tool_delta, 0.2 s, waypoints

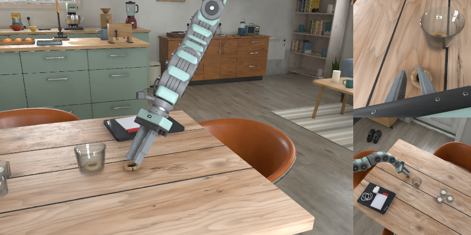R -122 429 856, -44 80 -41, -68 0 74, 27. Base. Camera 471, 0 33 94, 100 -1 0

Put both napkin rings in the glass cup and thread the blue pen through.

R493498512497500504500 B500500500
